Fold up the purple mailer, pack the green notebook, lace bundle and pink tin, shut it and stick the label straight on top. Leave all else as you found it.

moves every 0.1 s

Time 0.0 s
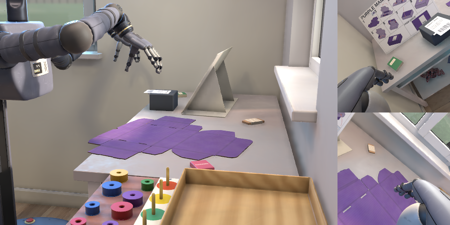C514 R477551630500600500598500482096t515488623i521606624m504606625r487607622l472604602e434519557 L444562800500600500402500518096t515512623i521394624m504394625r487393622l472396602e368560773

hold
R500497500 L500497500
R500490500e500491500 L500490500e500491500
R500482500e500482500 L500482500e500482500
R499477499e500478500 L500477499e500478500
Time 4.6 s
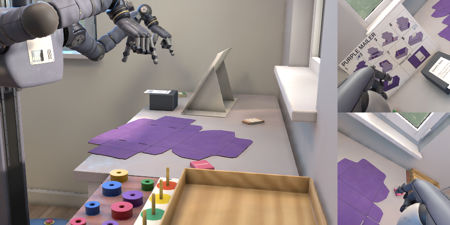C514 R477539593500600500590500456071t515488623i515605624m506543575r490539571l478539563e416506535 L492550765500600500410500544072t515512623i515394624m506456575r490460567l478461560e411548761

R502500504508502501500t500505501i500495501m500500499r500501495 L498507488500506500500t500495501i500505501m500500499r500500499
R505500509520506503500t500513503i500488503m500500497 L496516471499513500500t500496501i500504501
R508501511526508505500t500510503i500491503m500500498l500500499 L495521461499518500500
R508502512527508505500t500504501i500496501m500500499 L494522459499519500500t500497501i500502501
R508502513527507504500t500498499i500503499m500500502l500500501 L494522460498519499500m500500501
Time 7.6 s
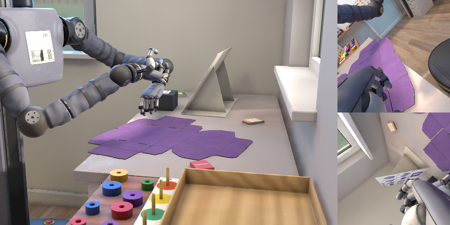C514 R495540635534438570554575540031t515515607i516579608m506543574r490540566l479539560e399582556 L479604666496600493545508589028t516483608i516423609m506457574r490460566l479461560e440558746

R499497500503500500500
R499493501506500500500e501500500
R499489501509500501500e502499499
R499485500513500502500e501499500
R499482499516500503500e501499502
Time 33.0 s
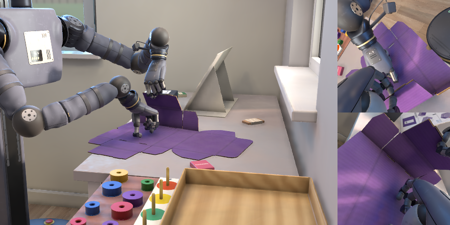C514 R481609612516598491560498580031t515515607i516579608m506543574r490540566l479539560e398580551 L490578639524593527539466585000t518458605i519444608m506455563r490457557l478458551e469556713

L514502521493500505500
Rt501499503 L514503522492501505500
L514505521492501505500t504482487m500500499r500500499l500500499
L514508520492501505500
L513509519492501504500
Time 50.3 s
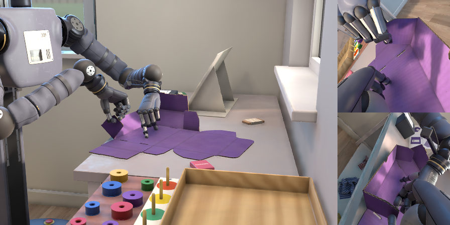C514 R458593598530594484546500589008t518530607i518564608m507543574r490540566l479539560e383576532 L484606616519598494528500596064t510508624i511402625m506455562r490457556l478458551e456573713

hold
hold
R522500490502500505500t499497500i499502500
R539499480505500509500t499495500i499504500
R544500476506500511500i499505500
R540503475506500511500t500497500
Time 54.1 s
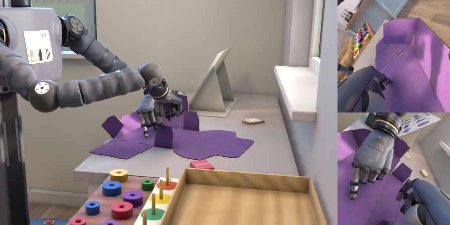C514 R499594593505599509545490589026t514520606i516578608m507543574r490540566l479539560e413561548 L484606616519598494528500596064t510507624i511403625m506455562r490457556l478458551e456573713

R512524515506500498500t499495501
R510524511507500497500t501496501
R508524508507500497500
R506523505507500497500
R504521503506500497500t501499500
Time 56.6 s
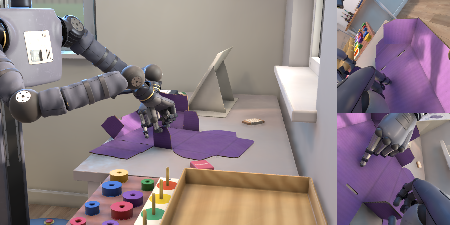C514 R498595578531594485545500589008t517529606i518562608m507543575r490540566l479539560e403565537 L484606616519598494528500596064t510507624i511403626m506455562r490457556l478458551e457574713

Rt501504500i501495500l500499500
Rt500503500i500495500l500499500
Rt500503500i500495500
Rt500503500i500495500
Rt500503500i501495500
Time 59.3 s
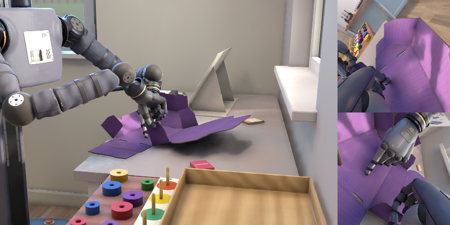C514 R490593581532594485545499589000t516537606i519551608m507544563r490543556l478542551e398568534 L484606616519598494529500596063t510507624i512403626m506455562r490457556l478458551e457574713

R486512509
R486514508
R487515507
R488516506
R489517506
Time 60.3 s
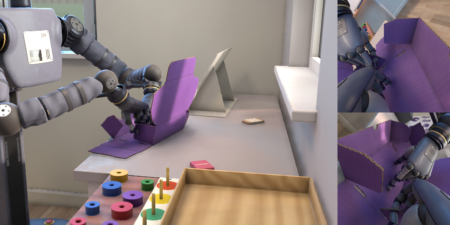C514 R476600589532593484545499589000t517537606i519551608m507546560r490543556l478542551e389574533 L484606616519598494528500596063t510507624i511403626m506455562r490457556l478458551e456574713

hold
Rt505521485
hold
hold
L505511504
L507498505504502502500t505472502i504522503m500500501
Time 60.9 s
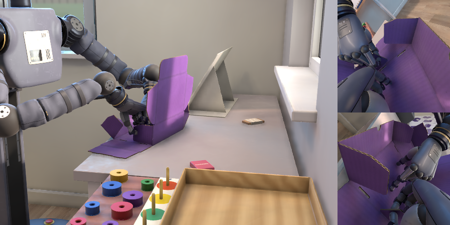C514 R476601589532593484545500589000t517537607i519550608m507546560r490543556l478542551e388575533 L484605617519598495528500596056t510501625i512406627m506455562r490457556l478458551e457573713

L509493508t506463498i505533500
L509490512503502500500t504470495i504530496
L508487513503503499500t502479495i502519494
L508487512503503499500t501494497i501505495m500500499r500499499l500500499
L508489512503502500500t499536501i498458500m500502510r500503509l501503508
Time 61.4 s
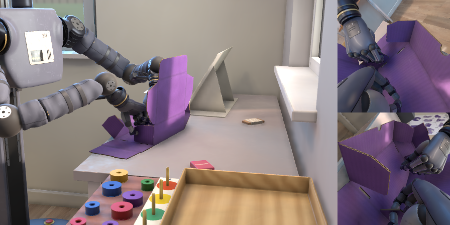C514 R476602589532593484545500589000t517537607i519550608m507546560r490543556l478542551e388575533 L488599623519598499533494594000t517460622i518447623m506455563r490457556l478458551e460568715

L507489513503502500500t498534499i497465500m500502511r500503510l501503509
L506490514503502499500t498523494i498478493r500502509
L504490514503502499500t499505492
L502491516504502499500t500498492i500503492
L499492519505502498500t501495491i500504493
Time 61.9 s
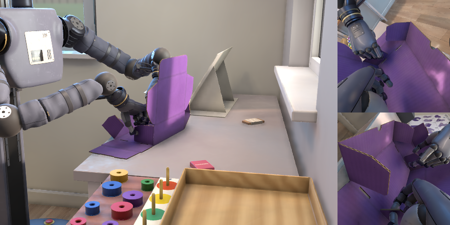C514 R476602589532593484545500589000t517537607i519550608m507546560r490543556l478542551e388575533 L490593631520598504537488592039t515491616i515416618m506457574r490460566l479461560e461563719

L497493521505502498500t501494491i500504492
L496494522505502498500t501494493i501504492
L495495522505502498500i501504495
L495495522505502499500t500496499i501505498
L495494522505502499500t500496500i500505500
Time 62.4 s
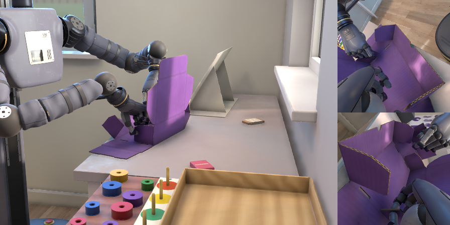C514 R476602589532593484545500589000t517537607i519550608m507546560r490543556l478542551e388575533 L488589644525596512539479589028t516483607i516423608m506457574r490460566l479461560e459557728

L495495521504502498500t500497500i500502500
L497498513t501492498i501507498m500500498r500500498l500500498
L500500504501500500500t500499500i500502500m500500501r499500500l500500499
Lt500498499i501504499m500500499r500500499
Lt500493498i501508497m500500497r500499498l500499498
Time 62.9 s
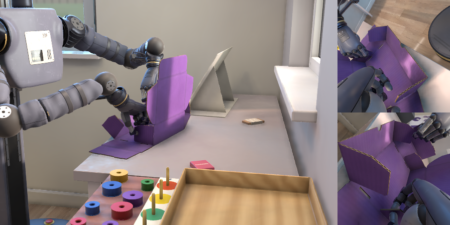C514 R476602589532593484545500589000t517537607i519550608m507546560r490543556l478542551e388575533 L486587650527595515540474588019t516477606i517429607m506457574r490460565l479461559e458554733

Lt500502501i500498501m500500501r500500501l500500501
Lm500500502
L500500499t500505501i499494502
Lt500502500
hold
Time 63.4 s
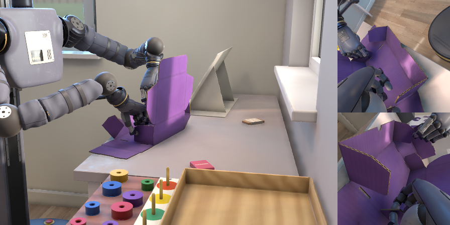C514 R476602589532593484545500589000t517537607i519550608m507546560r490543556l478542551e388575533 L486587650527595515540474588021t516478606i517428608m506456574r490460566l478461560e458554733

hold
L501507499t500498500i500502500
L501513499t501494498i501506498m500500498r500500498l501500498
L500515499t500497500i500501500m499500500r501500500l501500500
L500514499t501494498i501506498m500500498r500500498l500500499
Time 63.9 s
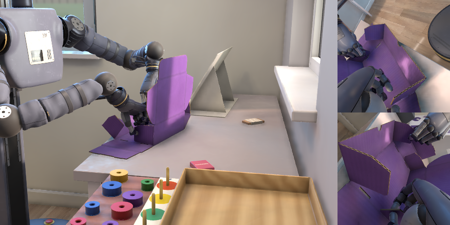C514 R476602589532593484545500589000t517537607i519550608m507546560r490543556l478542551e388575533 L486592650527595515540474588016t517475606i517431607m506456574r490460565l479461559e457555733

L500509498t500500501i500502501m500500501r500500501l500500501
Lt500499501i500504501
L500500497t500499501i500503501
L500500497t500497500i500504500
Lt501496500i501505500
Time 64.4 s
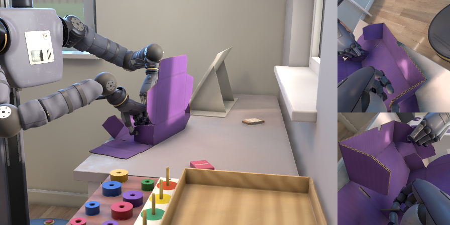C514 R476602589532593484545500589000t517537607i519550608m507546560r490543556l478542551e388575533 L485593649527595515540474588009t517471606i518437607m506457574r490460566l479461560e457556732

Lt500496500i500505500
Li500505500
Lt500497500i500505500
Lt500497500i500505500
Lt500497500i500505500
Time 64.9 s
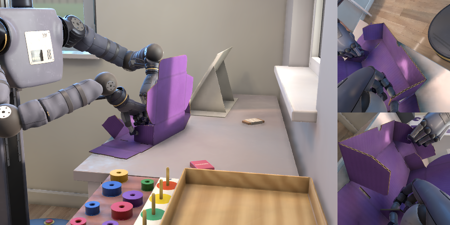C514 R476602589532593484545500589000t517537607i519550608m507546560r490543556l478542551e388575533 L485593649527595515540474588001t517466606i519444608m506457574r490460566l479461560e457556732

Lt500497500i501505500
Lt500497500i500505500
Lt500497500i500503500
Lt501496497i501505497m500500499r500500499l500500499
Lt502488492i503512491m500500497r500500497l500500498
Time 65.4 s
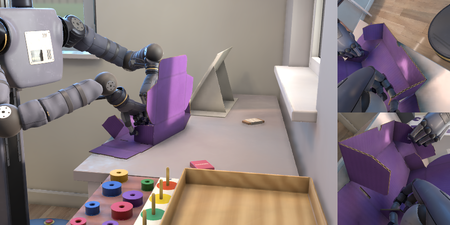C514 R476602589532593484545500589000t517537607i519550608m507546560r490543556l478542551e388575533 L485593649527595515540474588000t518464606i519447608m506457573r490460566l479461559e457556732

Lt503481486i505518485l501500497
Lt502480487m500500497r500500497
Lt503480487i505519486m500500497r500500497l501499497
Lm500500497r500500497
Lm500500497r500500497l500500498
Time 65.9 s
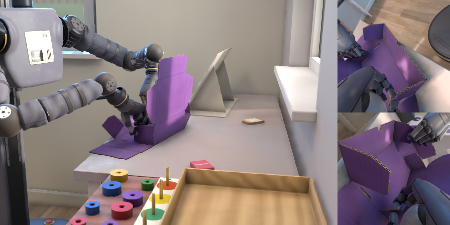C514 R476602589532593484545500589000t517537607i519550608m507545560r490543556l478542551e388575533 L485593649527595515541475588000t518463606i519448608m506456569r490460561l479460555e457556732

Lm500500497r500500497l500500498
hold
L502501499501500500500m500500497r500499498l500499498
L506503497
L510505495
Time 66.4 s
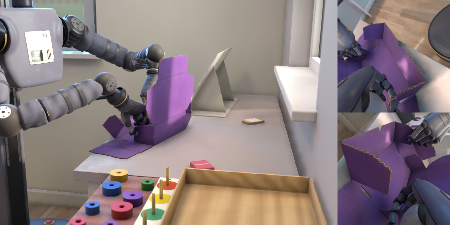C514 R476602589532593484545500589000t517537607i519550608m507545560r490543556l478542551e388575533 L486594648527595515541475588000t518463606i519448608m507456564r490459558l479459552e457557731

L511506494m500499498r500499499l500499499
L512507494
L512509494
L511510494r499499499
R501506499501501500500 L510511495
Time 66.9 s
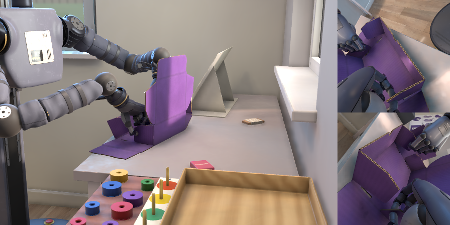C514 R476602589532593484545500589000t517536607i519550608m507545560r490543556l478542551e388575533 L492597645526595515541475588000t517464606i519449607m507455563r490458556l478459551e459559727

R501506499500501497500 L510512496
R501507500499500491500 L508513496
R501506501499500486500 L506513497t504479486i504517488r500499499
R501504502499500484500 L505513497
R501504503498500483500 L505512497
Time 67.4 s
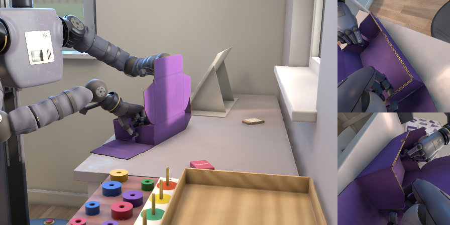C514 R477603589552583481545492589000t518536607i519550608m507546561r490543556l478542551e381579533 L496602643526595515541475588000t517464606i519449606m507455563r490457556l478458551e460562724

R502504504498500482500 L503509498
R502505504498500482500
R502505503498500482500
R502505503498500482500
R502505504498499482500
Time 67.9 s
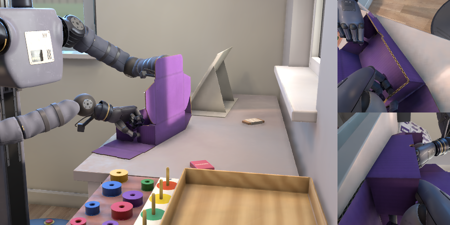C514 R479602591576561478541481589000t519536607i519550608m507545562r490543556l478542551e369587537 L496604643526595515541475588000t517464606i520449606m507455563r490457556l478458551e460562723

R502506504498499483500
R501506503498500489500
Lt504478485i503516490
hold
hold
hold
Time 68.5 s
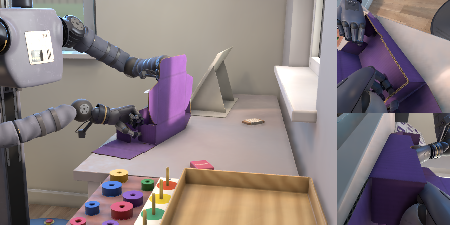C514 R480601591582553477539478589000t519536607i519550608m507545562r490543556l478542551e365590539 L496604643526595515541475588000t518464607i520449607m507455563r490457556l478458551e459562723

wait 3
Lt503478484
Lt501488492i501509495
Lt500500501i500501500
Lt500502500i500499500
Lt500503499i499497500
Lt500503499i499495500
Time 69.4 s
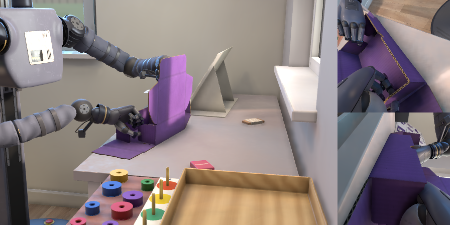C514 R480601592582553477539478589000t519536607i519550608m507545562r490543556l478542551e365590540 L496604643527595515541474588000t518467607i520448607m507455563r490457556l478458551e459562723

Lt500507500i499489501m500501503r500501502l500501502
Lt500504500i499490501m500501506r500503503l500501504
Lt500501500i499493501r500502506l500501503
Lt500498500m500500506r500501504l501501505
Lm500500506
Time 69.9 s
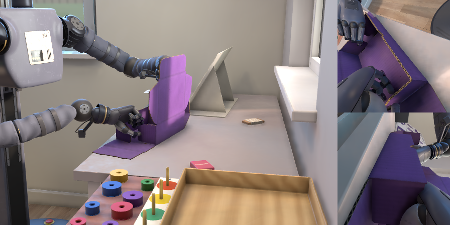C514 R480601592582553478539478590000t519536607i519550608m507545562r490543556l478542551e365590539 L496604643527595516541474588009t518471607i518437608m507456569r490460561l478460555e459562723

L501491500r500500502l501501504
L501473499r500500502l500500502
L501461498500499500500r500500502
L500458498m500500501r500500502l500500501
L502460500500499501500r500500502
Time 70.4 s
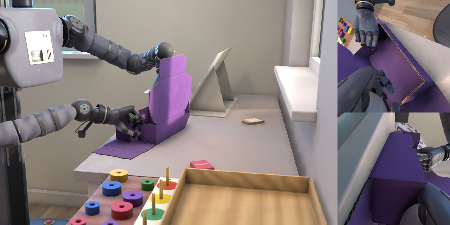C514 R480601592582553478539478590000t519536607i519550608m507545562r490543556l478542551e365589539 L496589642527595516540474588008t518470607i518437608m507457574r490460564l478461559e463558722

L505463504499499501500r500500502
L510470513496500503500
L517480525494501505500
L521487534492501506500
L523489537491501506500
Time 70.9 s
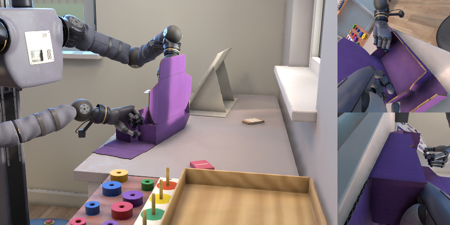C514 R480601592582553478539478590000t519536607i519550608m507545562r490543556l478542551e365590539 L502574652521598507542485590008t518470607i518437608m507457574r490460566l478461560e463551728

L523488536491502506500
L523488535492502506500
L518492527494501505500
L509497513
L502500502500500500500
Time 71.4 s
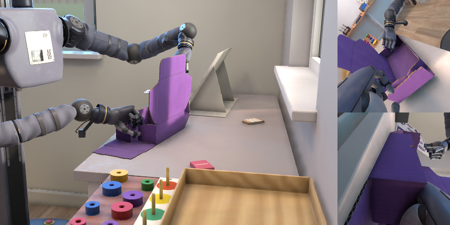C514 R480601592582553478539478590000t519536607i519550608m507545562r490543556l478542551e365589539 L511569667512599493544500590008t518470607i518437608m507457574r490460566l478461560e460548733

hold
hold
hold
Lt500502503i499496505m499500503
Lt500512512i499484514m499499518r500503509l501501503
Lt501528517i500470517m498480540r498491538l501501522
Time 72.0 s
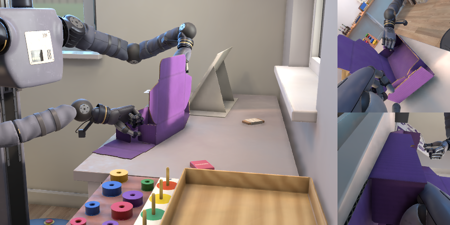C514 R480601592582553478539478590000t519536607i519550608m507545562r490543556l478542551e365589539 L511569667512599494544500590014t518473611i517430615m506457580r490461568l479461560e460548733

Lt500533513i502465509m498446545r497462553l498480545
Lt498527505i504478502m499446530r496437542l491445541
Lt497515499l492440520
Lt498508498i502496499m500482500r501472502l496461500
Lt499504499r501487498l501484494
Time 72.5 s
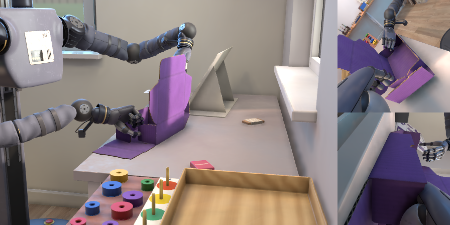C514 R480601592582553478539478590000t519536607i519550608m507545562r490543556l478542551e365589539 L511569667513599494544500590096t516510623i521396625m504400626r487401623l471404607e460548733

Ll501491496
Lm500498500
hold
L501501500t500498501i500505502m500503500r500503500l500502501
L501503504495499501500t500495501m500505500r500505500l500503502
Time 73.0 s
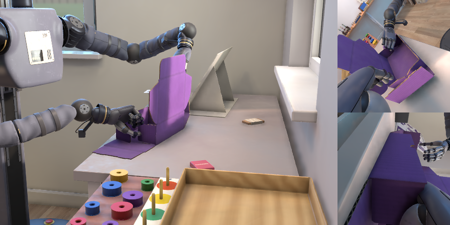C514 R480601592582553478539478590000t519536607i519550608m507545562r490543556l478542551e365589539 L511569667512599493544501590096t515512623i521396625m504396625r487396621l473399604e460548733

R500510499 L500506509490498501500t500493501i500507501m500507500r500505500l500504502
R500511499 L499508512487497501500t500493501i500505500m500505500r500505500l500504502
L499508512487496501500t500493501i500506500m500507500r500508500l500505502
R500512499 L499508511487496501500t500490500i500504500r500511500l500507503
L499509510487497501500i500507500m500507500r500507500l500504502
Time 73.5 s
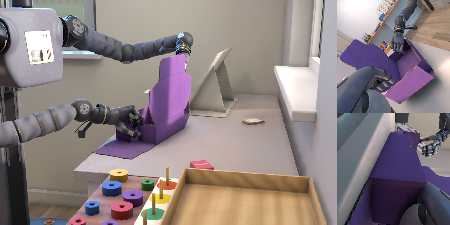C514 R480601592582553478539478590000t519536607i519550608m507545562r490543556l478542551e365589539 L510573672512595470538523589077t515498626i521406626m504405625r487408621l473407608e451549742

L499511509489497501500i500504500m500505500r500505500l500506502
L499514506492498501500t500496499i500504500m500505500r500504500
L500518502496499501500i500504500m500505500l500503501
L500522497
L499524495t500494500m500501500
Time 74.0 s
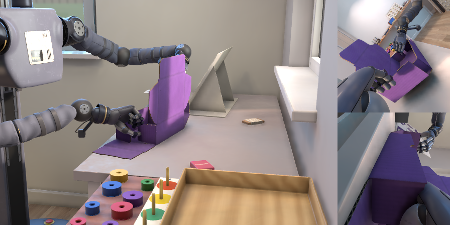C514 R480601592582553478539478590000t519536607i519550608m507545562r490543556l478542551e365589539 L509582674512591461536533587065t515493625i521413626m504413625r487413621l473411609e445553745

L499524495t500501500m500501500
L499524496t500495500i500504500m500503500
L499523496t500502500i500501500m500501500
L500516497
hold
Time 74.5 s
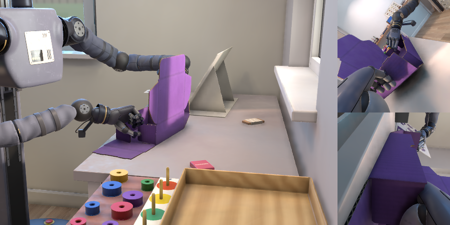C514 R480601592582553478539478590000t519536607i519550608m507545562r490543556l478542551e365589539 L508592672511591461536533587062t515492625i521414626m504414625r487413621l473411609e444558743

hold
hold
hold
L499499491494502502500
L497497483488503504500e501512491
L496497480486503504500
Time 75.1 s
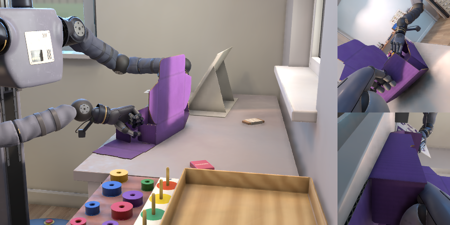C514 R480601592582553478539478590000t519536607i519550608m507545562r490543556l478542551e365589539 L507591667507587450537544582063t515492625i521414626m504414625r487413621l473411609e444561741

L496497481486504504500
L496498480486504505500
L496499479487503505500r500501500
L495499479490502503500
L495500479493502502500t500499500i500501500m500502500r500502500l500502500
